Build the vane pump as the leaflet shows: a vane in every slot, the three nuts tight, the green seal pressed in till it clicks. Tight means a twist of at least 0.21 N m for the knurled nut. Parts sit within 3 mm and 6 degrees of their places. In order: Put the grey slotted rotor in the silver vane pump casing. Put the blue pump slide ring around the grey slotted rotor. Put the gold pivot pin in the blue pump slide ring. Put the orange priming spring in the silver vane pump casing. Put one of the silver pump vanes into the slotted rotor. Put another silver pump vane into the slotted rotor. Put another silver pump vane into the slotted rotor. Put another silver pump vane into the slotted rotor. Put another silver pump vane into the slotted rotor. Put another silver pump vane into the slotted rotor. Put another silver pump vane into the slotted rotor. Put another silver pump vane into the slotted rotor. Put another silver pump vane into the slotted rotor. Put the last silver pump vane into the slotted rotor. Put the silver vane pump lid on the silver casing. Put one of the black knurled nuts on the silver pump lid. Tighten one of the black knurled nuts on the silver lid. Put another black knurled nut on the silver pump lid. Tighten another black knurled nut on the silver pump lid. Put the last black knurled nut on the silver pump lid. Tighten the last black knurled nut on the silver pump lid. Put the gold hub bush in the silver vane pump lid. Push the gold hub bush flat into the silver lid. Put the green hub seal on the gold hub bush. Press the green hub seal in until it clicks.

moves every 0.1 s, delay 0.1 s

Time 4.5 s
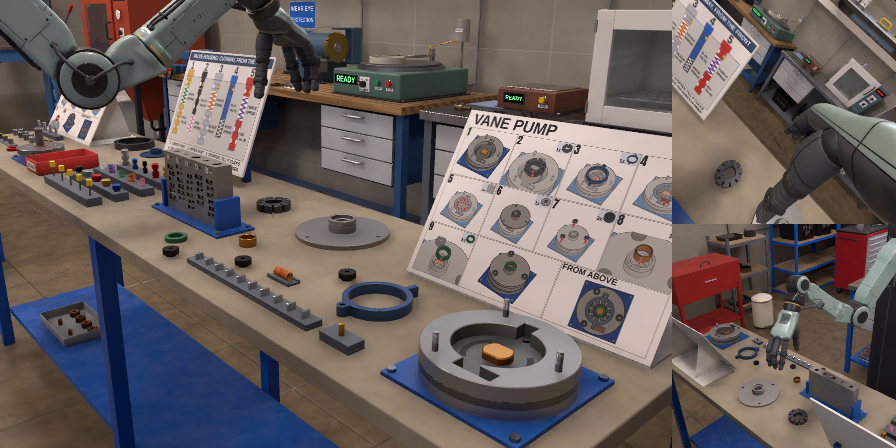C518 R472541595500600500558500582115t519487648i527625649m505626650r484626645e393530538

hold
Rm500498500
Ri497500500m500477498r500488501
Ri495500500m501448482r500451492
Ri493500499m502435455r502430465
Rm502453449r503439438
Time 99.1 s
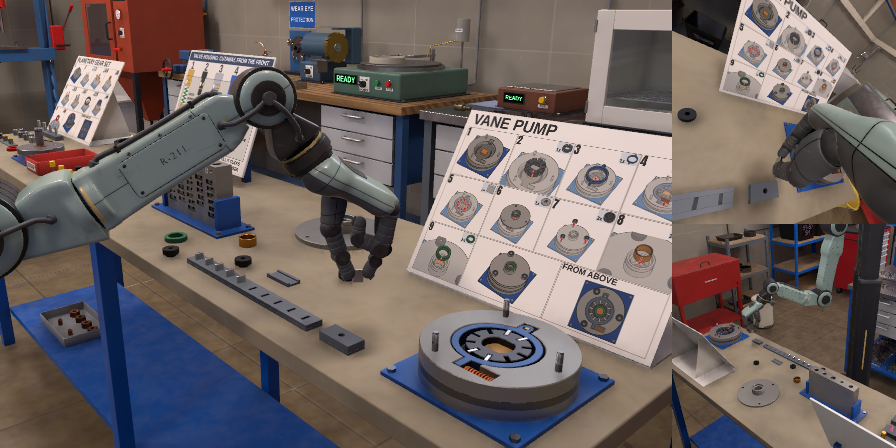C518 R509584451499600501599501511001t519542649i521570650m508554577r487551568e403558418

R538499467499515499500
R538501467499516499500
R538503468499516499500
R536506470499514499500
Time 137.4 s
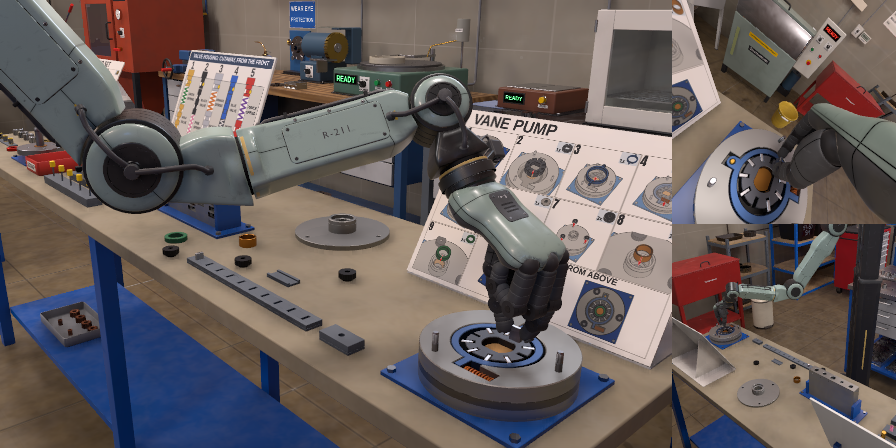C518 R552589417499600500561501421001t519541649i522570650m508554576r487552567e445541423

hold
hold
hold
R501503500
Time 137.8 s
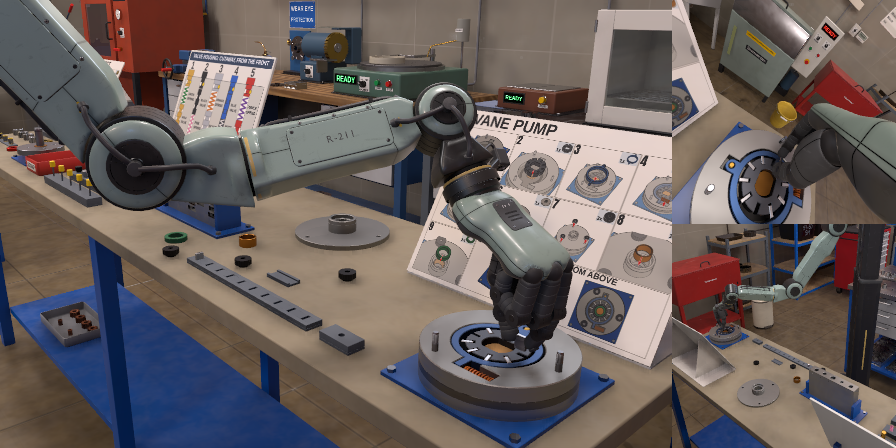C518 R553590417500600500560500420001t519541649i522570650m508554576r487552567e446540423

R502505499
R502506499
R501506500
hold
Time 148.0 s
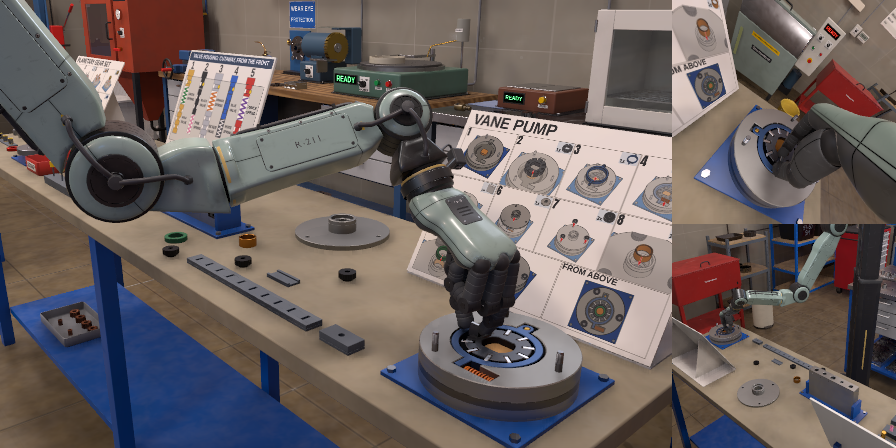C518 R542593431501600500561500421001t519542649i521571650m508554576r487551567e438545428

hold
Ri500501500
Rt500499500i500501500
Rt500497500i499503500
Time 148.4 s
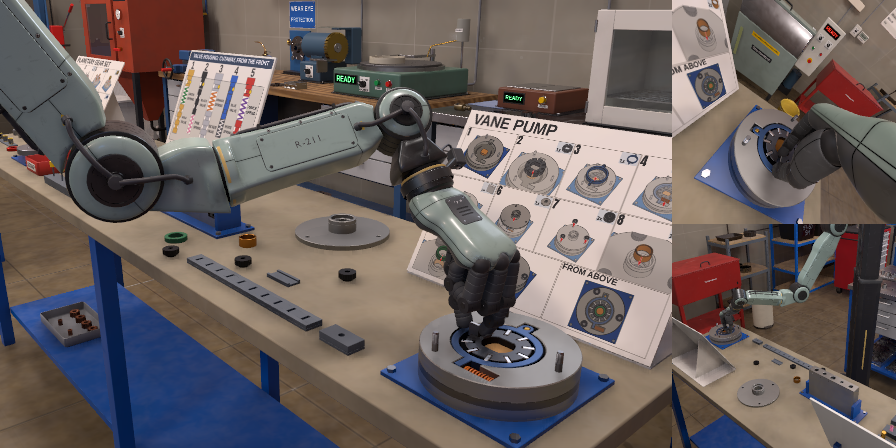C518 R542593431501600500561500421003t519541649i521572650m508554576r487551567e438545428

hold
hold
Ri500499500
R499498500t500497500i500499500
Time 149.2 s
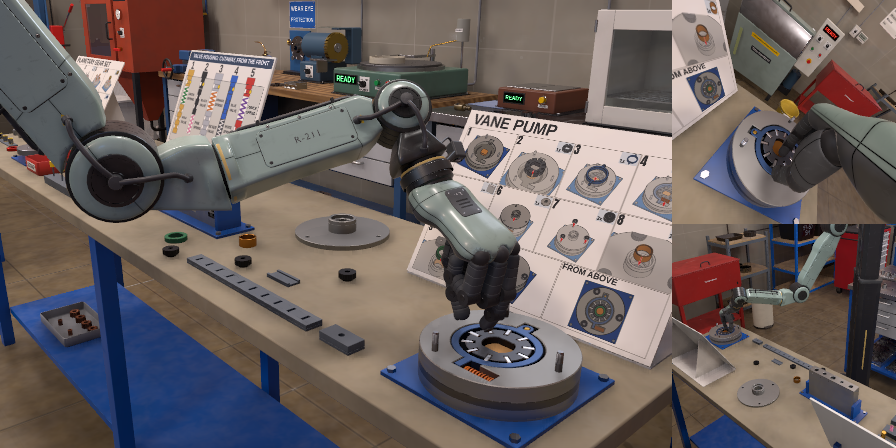C518 R542589431501600500561500421008t519537648i521574650m508554576r487551568e438545428

R500481500i500501500m500497506r500499507
R500484500m499501508r500499506
R500491500r500499505
Rr500499503
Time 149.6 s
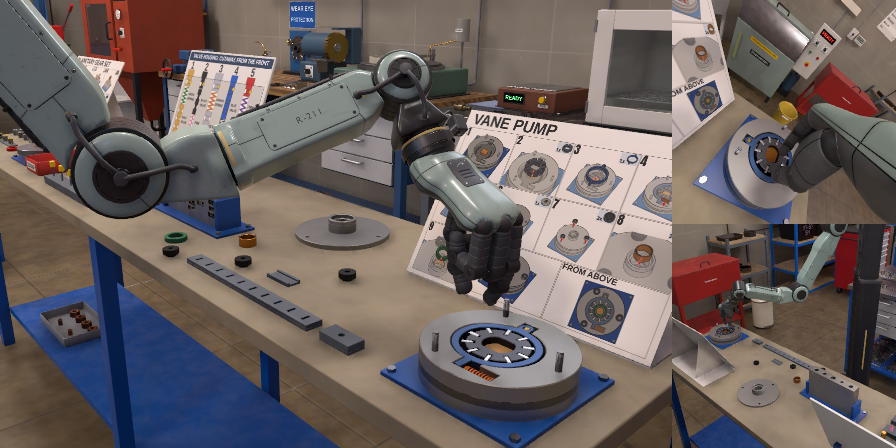C518 R542581431501600500561500421007t519537648i521575650m508551584r487549577e440544428

Rm500501503
Rm500500502
Ri500501500
Rt500495502i500508502m500500505
Rt500480503i501520503m499502522
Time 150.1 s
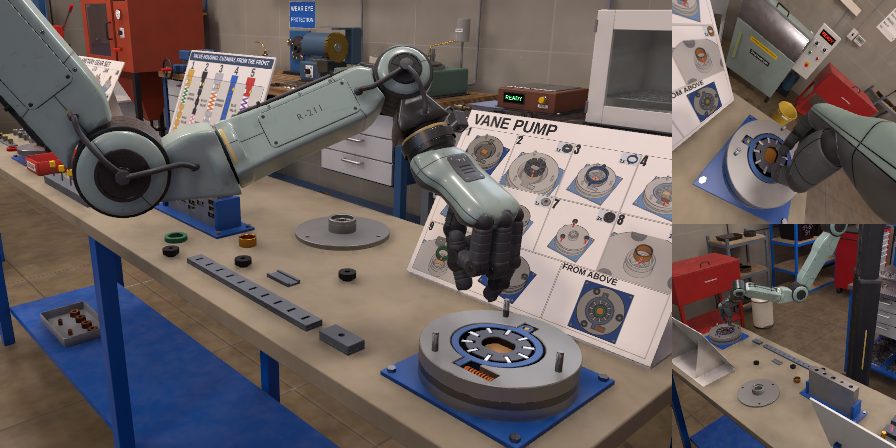C518 R542581431501600500561500421008t519537648i521576650m508552590r487548579e440544428

Rt500466502i503531502m498526549
Rt501461498i506536498m499564553
Rt501471497i507530496m501562535
Rt501482497i507518497m502542511
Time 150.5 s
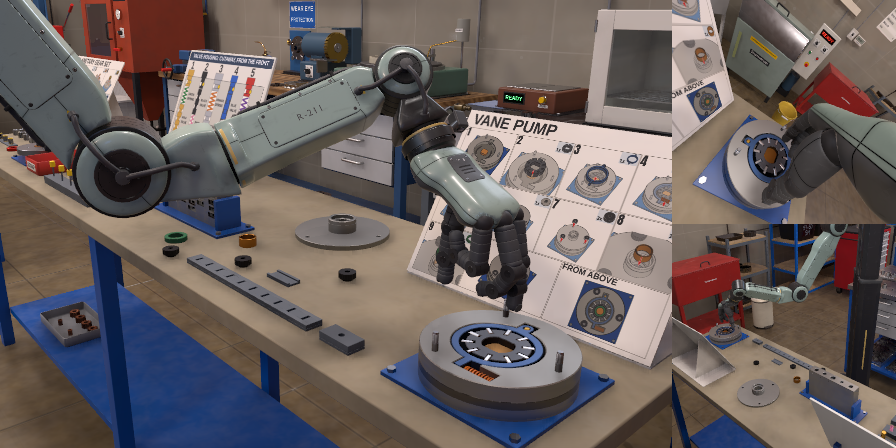C518 R542581431501600500561500421084t519500650i525613652m506593647r487548579e440544428

Rm502521500
Rt500497499
R499498501t500502501i500499501m500497500
R497491508500498500500t499506501i500497500m500489500
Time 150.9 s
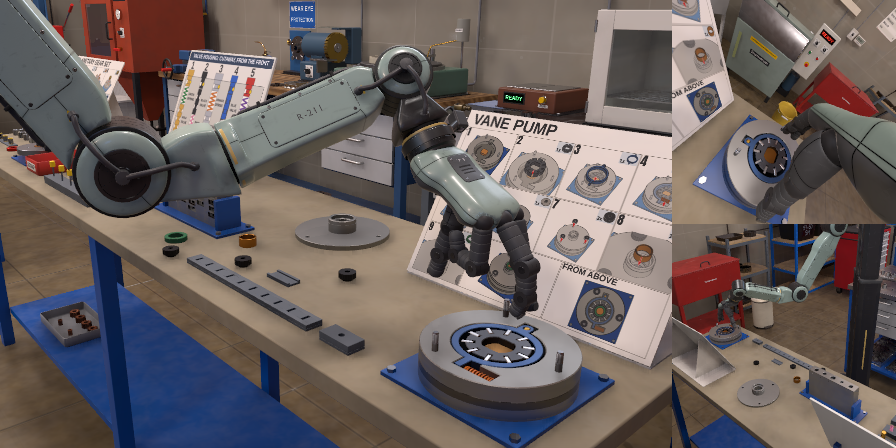C518 R542580431501600500561500421115t520488648i531623650m508625650r487548579e440544428

R495485517500494500500t500509501i500493500m500488500
R491485531500490500500t500511501i500491500m500490500
R486488544500486500500t500508500i500490500m500490500
R484492550500484500500t500506500i500490500m500495500
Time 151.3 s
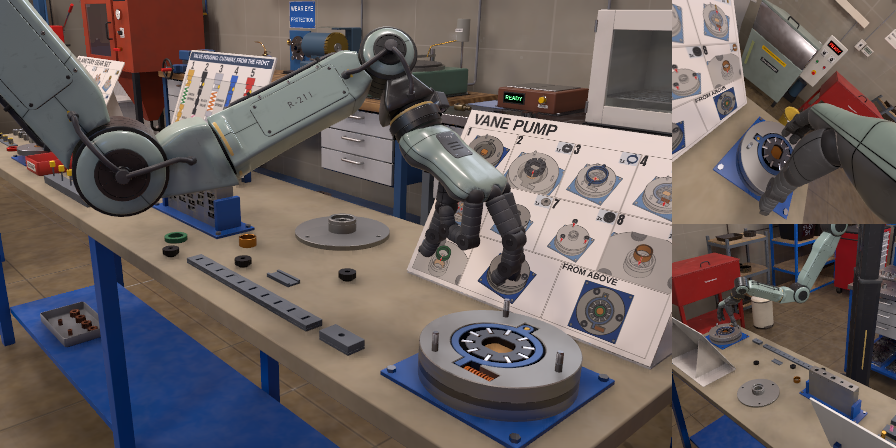C518 R539575441501600500570499429096t519497649i530615650m508610650r487548579e438544431

R484495551500483501500t500503498i500490500m500495500
R485497552500483501500t500502498i500495500m500497500
R485499552500483500500t500505499i500496500
R484501552501483500500t500505500
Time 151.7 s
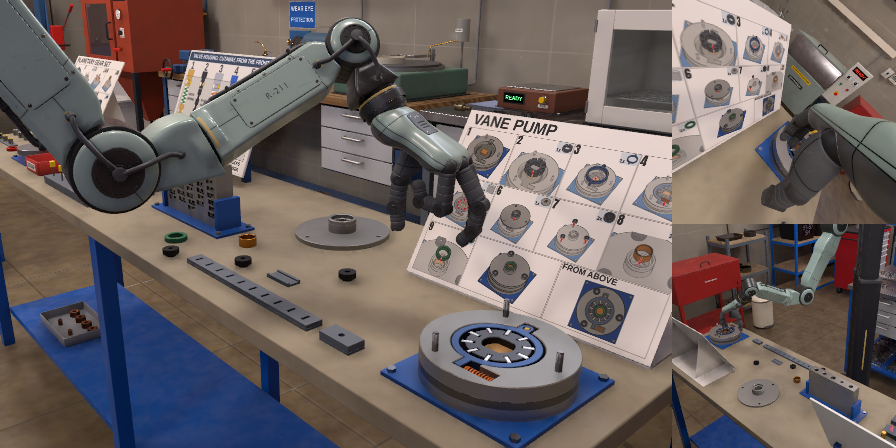C518 R532573464501600499586499449081t520503649i530605650m508604650r487548579e433545437

R484502551501483501500t500501500i501500500
R484503551501483500500t500504501i500498500m500497500r500500499
R484504551501483500500t500502500i500499500m500499500r500500501
R484505551500484500500t500503500r499500500
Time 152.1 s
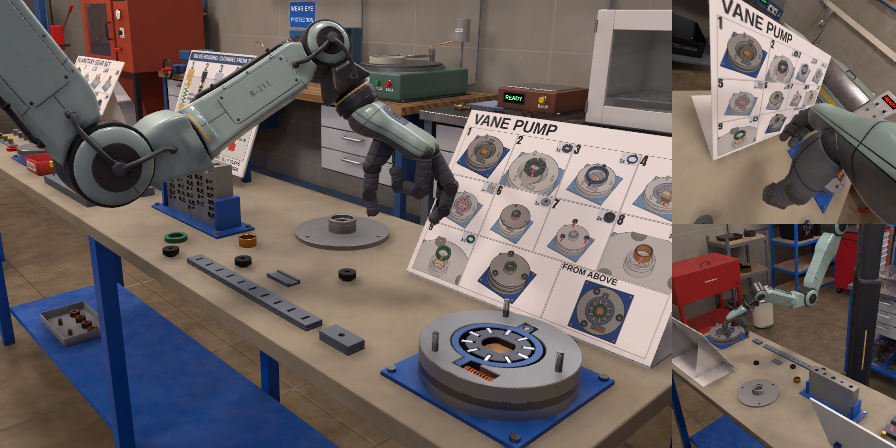C518 R525574488501600500596499473075t520508649i531603650m508602650r487548579e430545443

R485505551501484500500m500501500r500500501
R485506551501483501500
R485507551501483500500
R485508551501483500500
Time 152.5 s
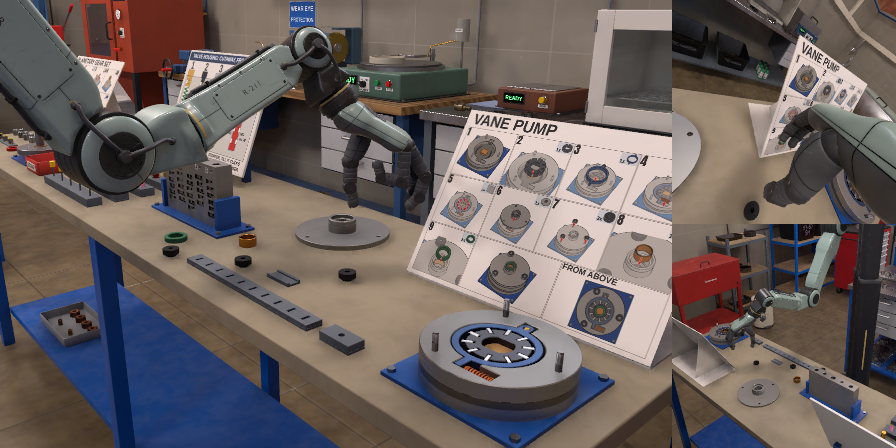C518 R518576511500600499600500499073t520510649i531602650m508602650r487548580e428543450

R484508551501483500500
R484509550501484500500
R485511550501484500500
R485513550501484500500
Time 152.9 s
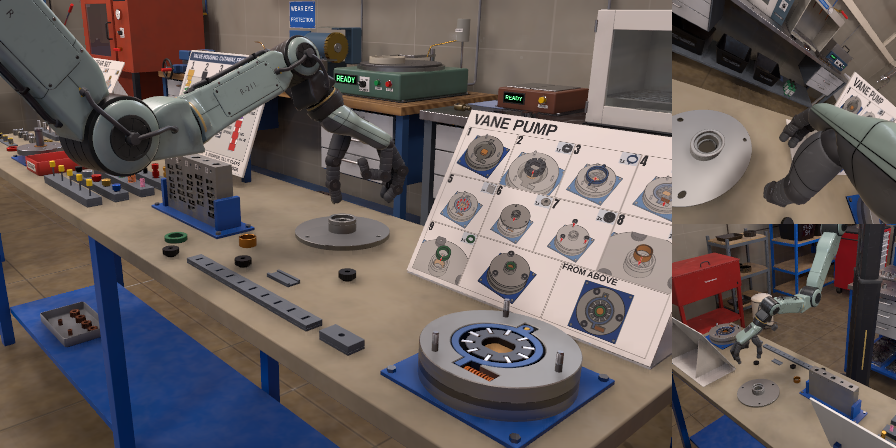C518 R511581533500600499597500524073t520510649i531602650m508602650r487548580e427540457

R486515549501484500500
R486518546501485500500
R488520541501486500500
R492519528502490500500
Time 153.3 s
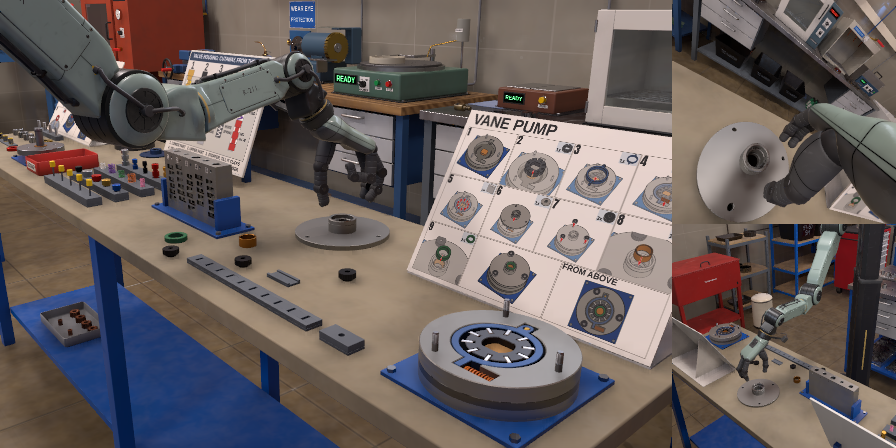C518 R505588555500600498588501547073t520510649i531602650m508602650r487548580e429533467

R496517515502495500500
R499510505
hold
hold
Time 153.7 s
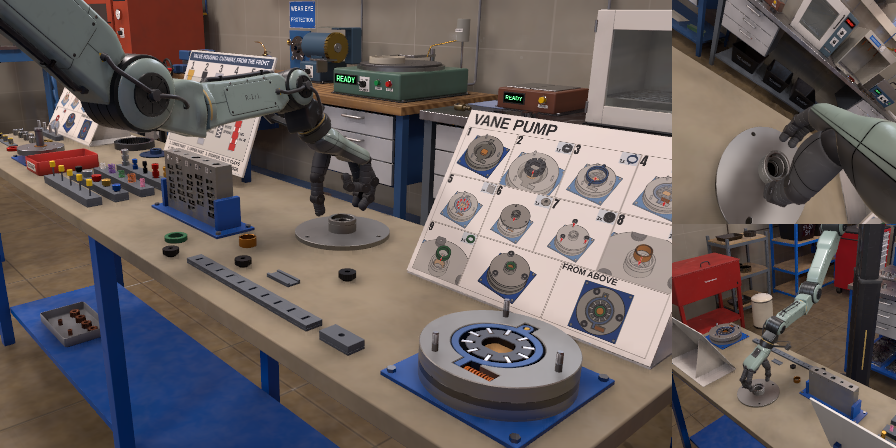C518 R503594561500600499585501553073t520510649i531602650m508602650r487548580e430529472

hold
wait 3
R501500500
hold
hold
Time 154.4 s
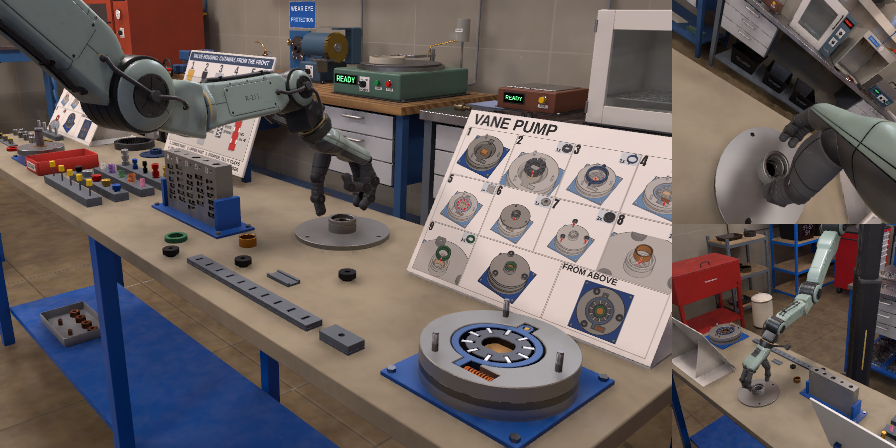C518 R503594561500600500585500553073t520510649i531602650m508602650r487548580e430529472

hold
R501505498500501500500
R502511496500502499500
R501513497500502499500
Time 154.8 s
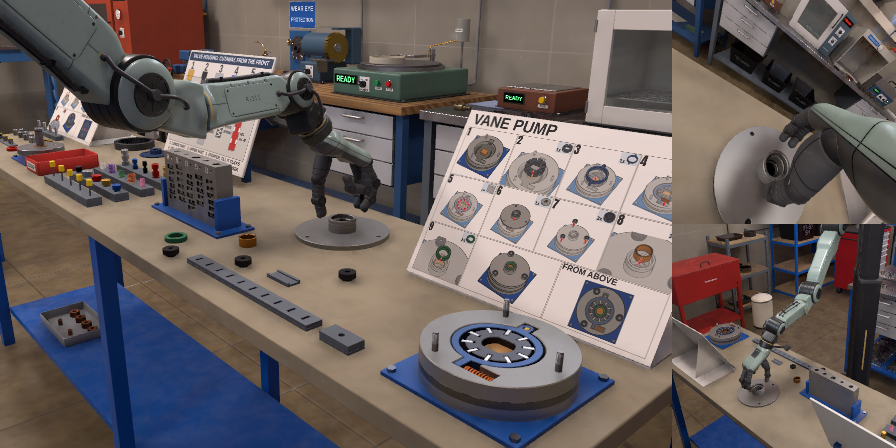C518 R504595561500600500585500552073t520510649i531602650m508602650r487548580e430529472

R500512499500501500500
R500510500
R500509499
R500505499
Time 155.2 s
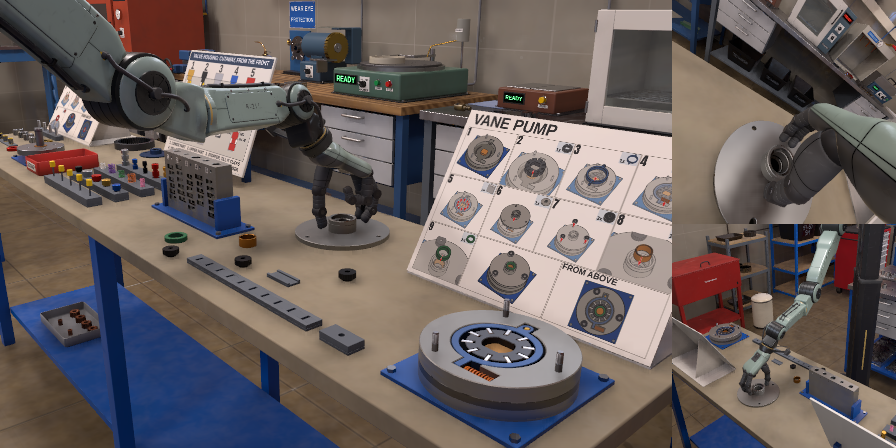C518 R504601560500600500586500551073t520510649i531602650m508602650r487548580e430528472

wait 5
R499500500
hold
hold
R500500500
hold
Rt500502500i500498500m500498500
Rt500505500i500495500m500495500
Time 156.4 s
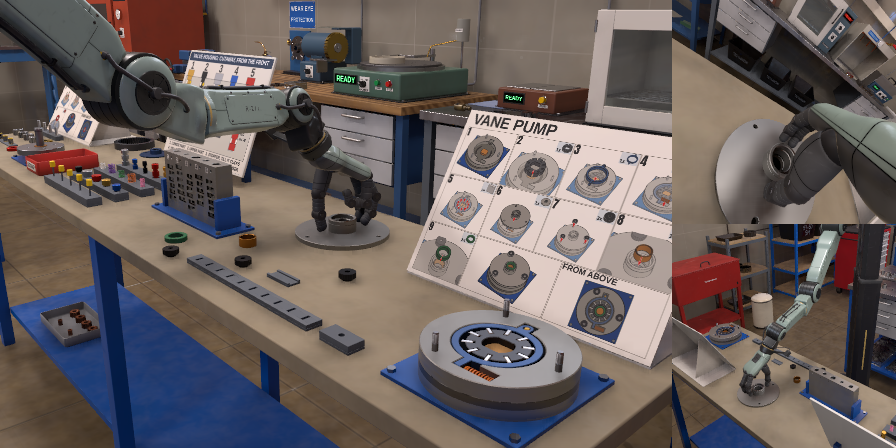C518 R504602560500600500586500551073t520510649i531602650m508602650r487548580e430528472

hold
Rt500505500i500495500m500495500
Rt500504500i500495500m500495500
Rt500504500i500495500m500495500
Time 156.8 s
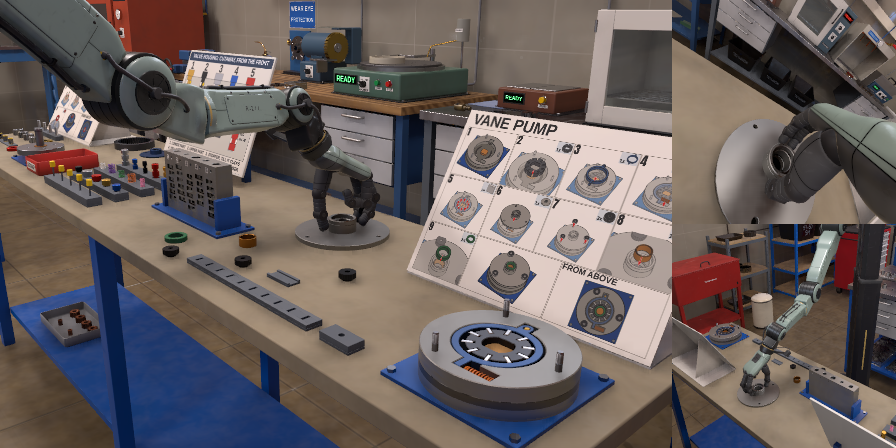C518 R504602560500600500586500551062t520515649i531596650m508597650r487548580e430528472

Rt500504500i500495500m500495500
Rt500504500i500495500m500495500
Rt500504500i500495500m500495500
Rt500499500i500495500m500495500
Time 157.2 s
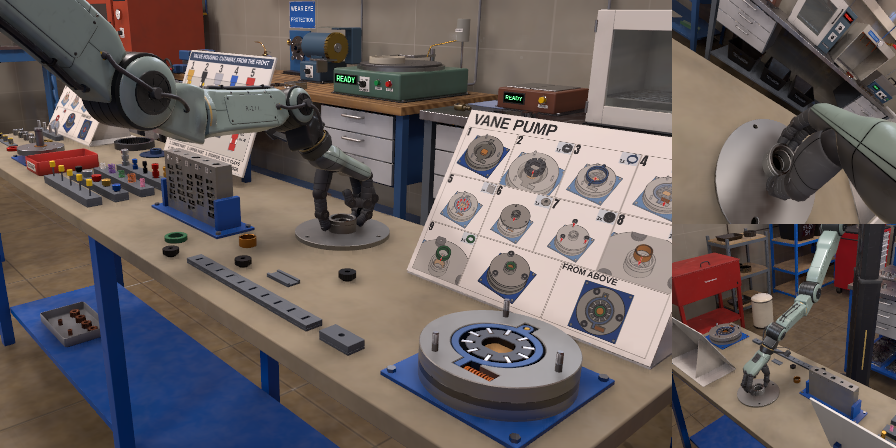C518 R504602560500600500586500551052t520519649i531590650m508590650r487548580e430528472

Rt500504500i500498500m500498500
Rt501515498i499494499m500494498r500500497
Rt502526495i499489498m500490497r500500496
Rt502529494i499487497m500487496
R500498499t502529494i499485497m500485496r500500496
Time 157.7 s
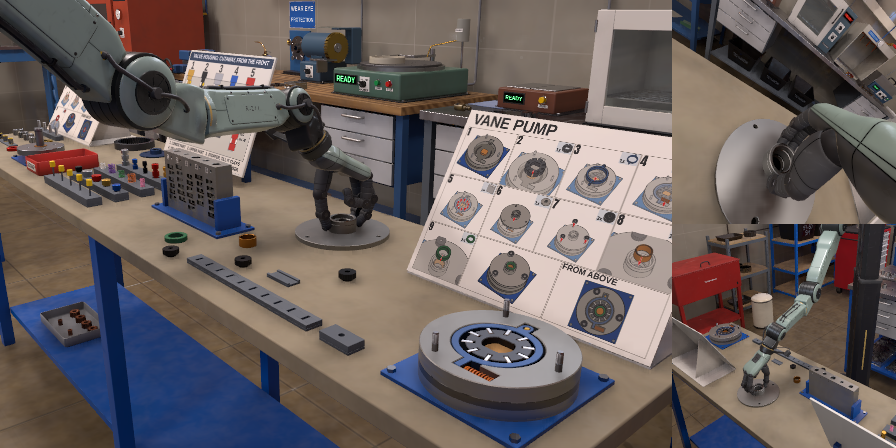C518 R504602560500600500586500551047t520522649i531588650m508589650r487548577e430528472

R500488496i498484497
R501477491500501500500t501528493r500500497
R502470481t501529493i498485497m499485495r500501497
R502468471501502500500
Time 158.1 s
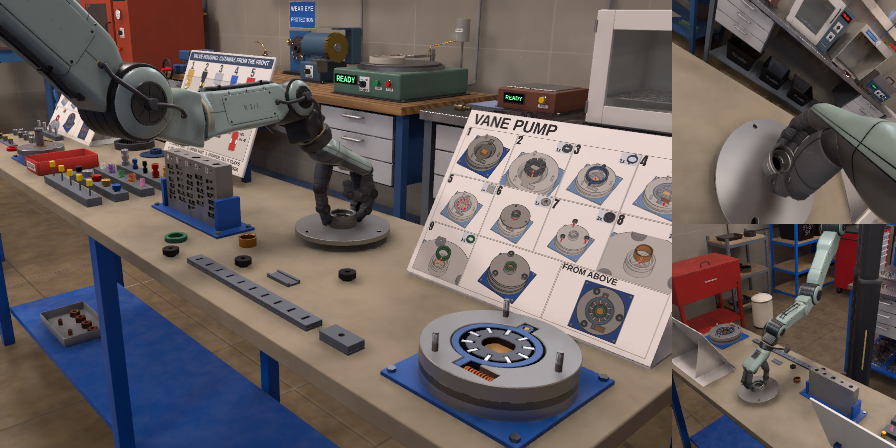C518 R504597557500600500587500550047t520522649i531588650m508588650r487548573e429531470

R503471463500503500500t502529493r500501497
R506473456500503500500
R507477451500503500500r500501497
R508480449499504500500
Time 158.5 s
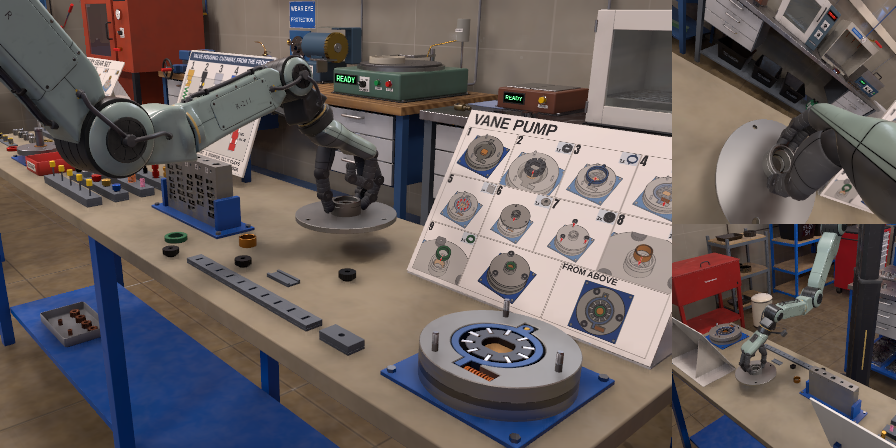C518 R505586539500600501589499546047t520522649i531588650m508588650r487550570e425541458

R508482447499504500500
R509483447499504500500r499502499
R511485448499504500500
R513486448500504500500
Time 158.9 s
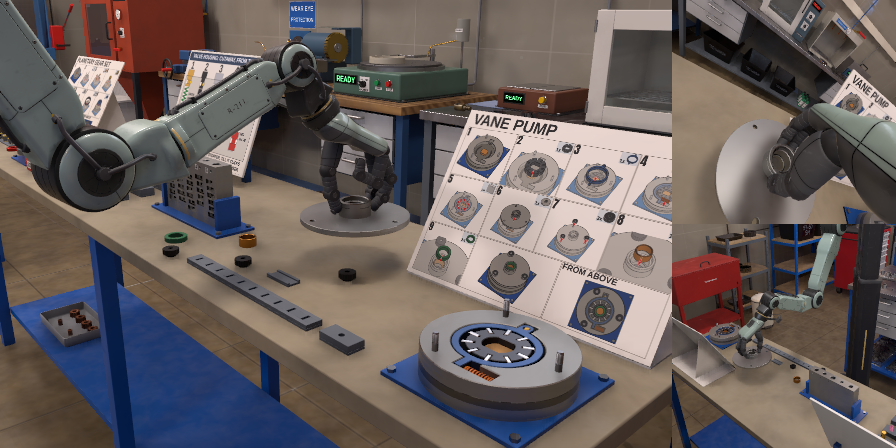C518 R509580516501600500591499541047t520522649i531588650m508588650r486551568e422548445

R514488448500504501500
R515488447499504500500
R516489448499504500500
R518490448499504500500
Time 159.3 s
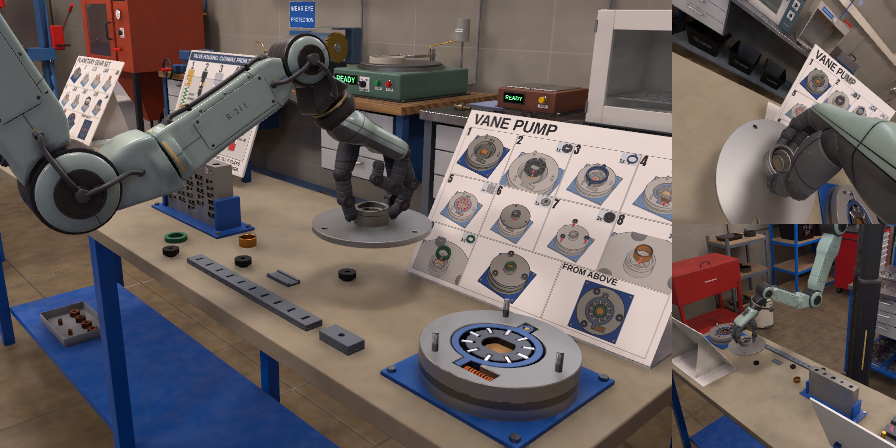C518 R515576493500600500593500536047t520522649i531588650m508588650r486552567e421551435

R519492449500504500500
R519493449500504500500
R520493450499504500500
R521494450499504500500
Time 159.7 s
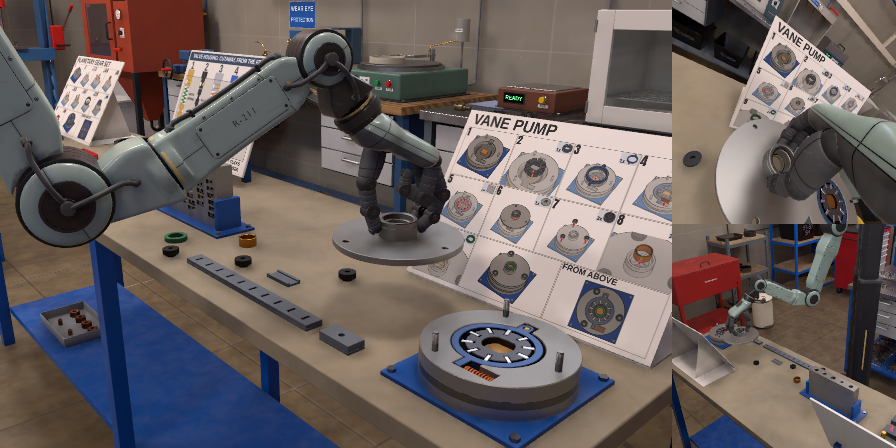C518 R523574470500600500595500530047t520522649i531588650m508588650r486552567e423552428

R523495451499504500500
R524497451499504500500
R525499452500504499500
R525501452500504499500
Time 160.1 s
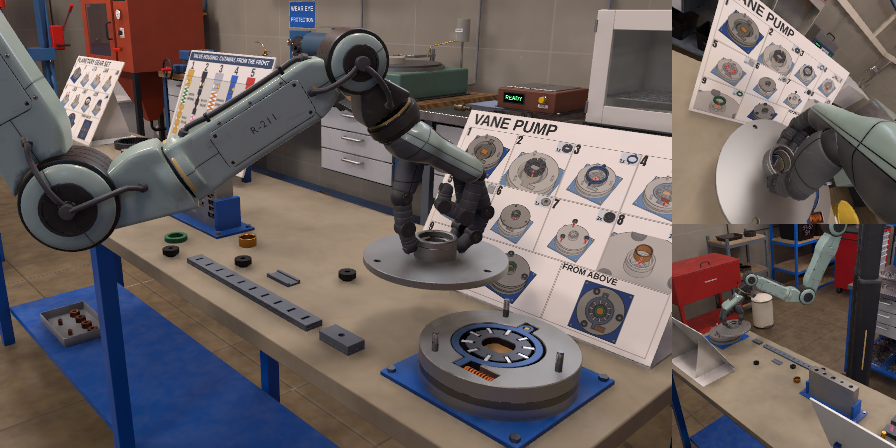C518 R534574448499600500597501524047t520522649i531588650m508588650r486552567e428551421

R525503455500504499500
R525507458499503500500
R522510465499503500500
R514512478
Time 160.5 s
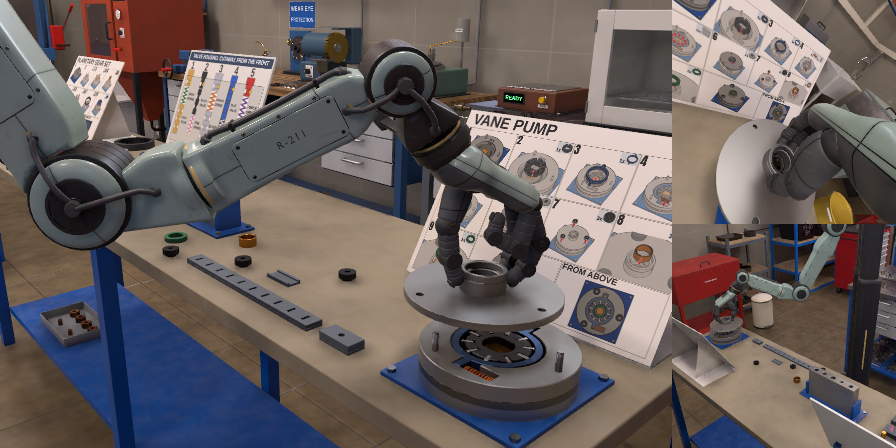C518 R545577428499600500598501519047t520522649i531588650m508588650r486552567e435548415

R506509490
R501503497
hold
R499497501500501499500
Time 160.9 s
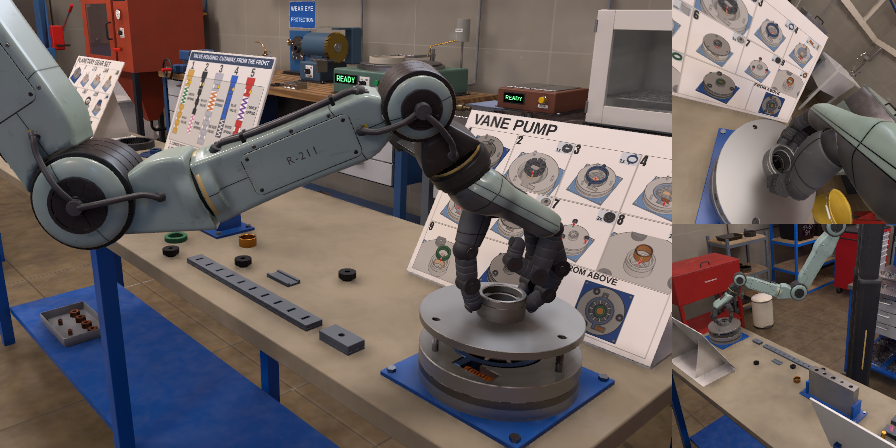C518 R548582424499600500598501518047t520522649i531588650m508588650r486552567e437547413

hold
hold
hold
R499496500
